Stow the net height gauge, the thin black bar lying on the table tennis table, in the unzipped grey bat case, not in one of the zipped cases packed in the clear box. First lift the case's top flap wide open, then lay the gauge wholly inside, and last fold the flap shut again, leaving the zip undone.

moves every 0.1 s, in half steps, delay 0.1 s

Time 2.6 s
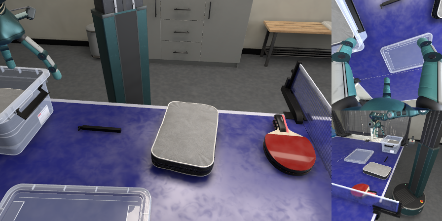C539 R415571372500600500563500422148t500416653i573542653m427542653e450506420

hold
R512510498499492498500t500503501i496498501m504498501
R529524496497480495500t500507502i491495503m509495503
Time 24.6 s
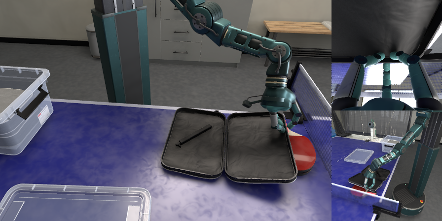C539 R600634398543590490564478574015t500486653i515508653m486508653e535564456

Rt500506500i495497500m506497500
Rt500507499i495497500m501499499
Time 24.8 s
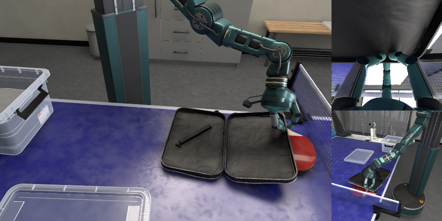C539 R600634398543590489564478574009t500489653i512507653m488507653e535564456

Ri495497500
Ri494497499
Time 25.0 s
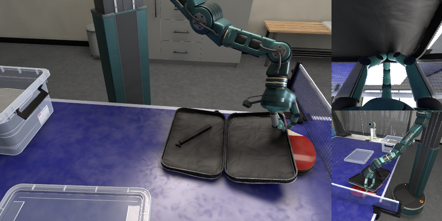C539 R600634398543590489564478574006t500491654i510505653m489507654e535564456

Rt500505497i496498497m509495496
Rt500508495i492496494m513492494
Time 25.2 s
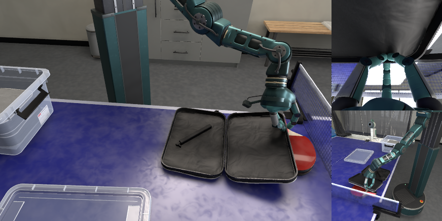C539 R600634398543590489564478574004t500493654i508504654m487507654e535564456

Rt500509495i491495493m515492493
hold
R498498501501500497500t500507497i493496496m511494495
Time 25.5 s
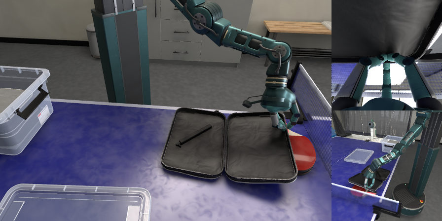C539 R600634398543590489564478574002t500493653i507504652m489506654e535564456

R494482501497500490500t500506497i494497497m510494495
R488466502495500482500i495497497
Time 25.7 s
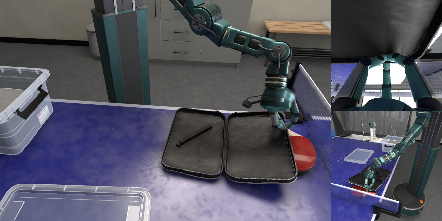C539 R600633398544589489563477574002t500493653i507504652m489506654e535565456

R480452506495500478500t500505497m509495495
R471442509493500470500t500506497m510494495
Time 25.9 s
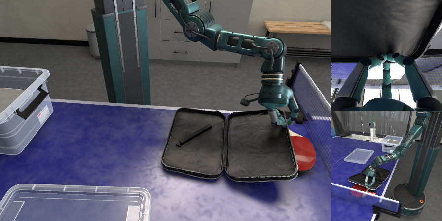C539 R599629398551585488561474574002t500493653i507504652m489506654e530572459

R462436509490500464500
R455436510490500464500
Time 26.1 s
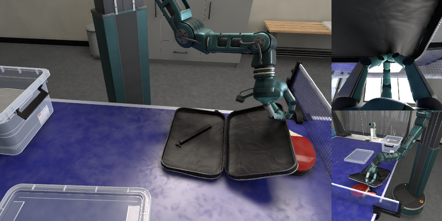C539 R596622399561578485558469575002t500493653i507504652m489506654e523579462

R450438513490500464500
R444444514492500463500
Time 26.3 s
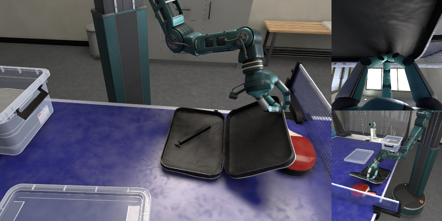C539 R591614400571569483554464576002t500493653i507504652m489506654e515585466

R439450514491500462500
R436456516489500463500
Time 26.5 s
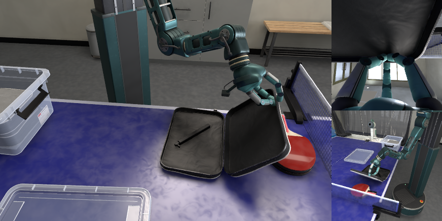C539 R585608402579558481548459577002t500493653i507504652m489506654e507591470

R432462518490500464500
R430470517490498464500
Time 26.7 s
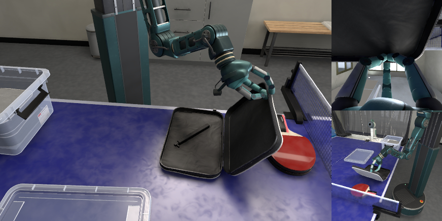C539 R578603404587545479543456579002t500493653i507504652m489506654e498595475

R428478518491498462500
R426486519492500463500
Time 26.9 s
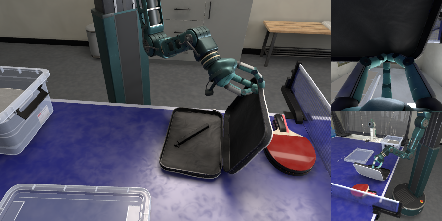C539 R570600406592532478535453581002t500493653i507504652m489506654e491597481

R424492520490500464500
R423502520490500464500
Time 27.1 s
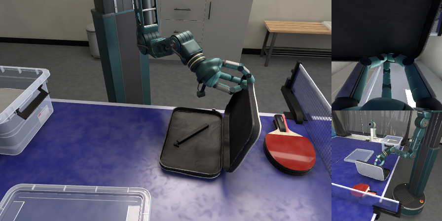C539 R562597408596518478529451582002t500493653i507504652m489506654e484599488

R422510519492500463500
R423518518492500463500
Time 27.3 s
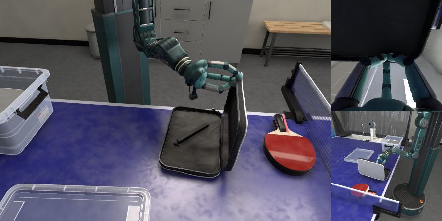C539 R553597410597504478522450584002t500493653i507504652m489506654e480600496

R428522518490500464500
R433528515491502466500
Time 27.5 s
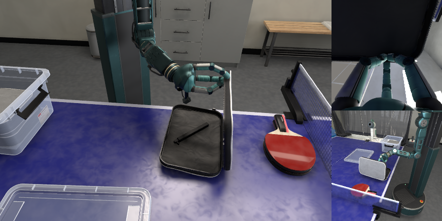C539 R545598412597490478514450586002t500493653i507504652m489506654e478600503

R445528511494502472500t500505497i495497497m509495495
R461522507496502484500t500502498i497499498m507496496
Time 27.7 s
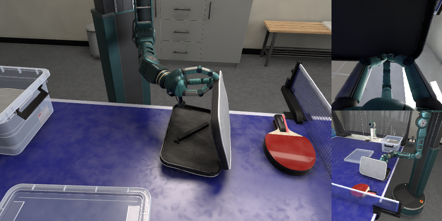C539 R538600413595477477509451587002t500493653i507504652m489506654e478599507

R475514504t500497499i502501500m502499498
R483510502t500494500i504502501m500500499
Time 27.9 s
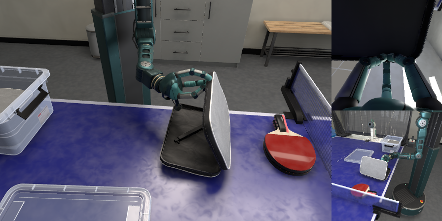C539 R534602414593472477507452587003t500492653i507504652m489507654e479599508

R486510503500498500500
R488508504t500493500i506503500m499501498
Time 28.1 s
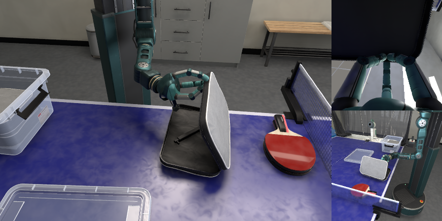C539 R532602414593473477507452587008t500489652i509505652m487507654e479599508

R488506504501500502500t500496500i504502500
R486508503503500505500t500495500i505503500m497502498
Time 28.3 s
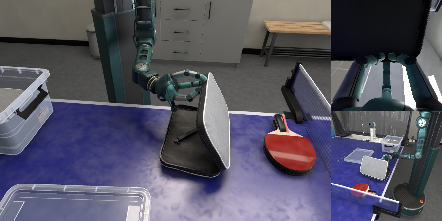C539 R531603415594473478507452587013t500485652i512507652m486508653e479599508

R486508503503500510500
R488508504504500516500t500495500i505503500m495503499
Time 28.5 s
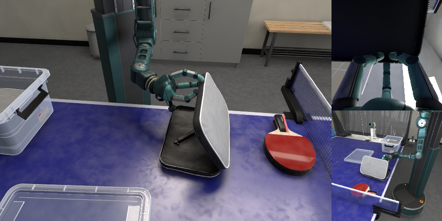C539 R529604415594475477508451587018t500483653i514508653m484509652e480599509

R488508504504500520500
R489508501506500524500t500495500i505503500m495503500
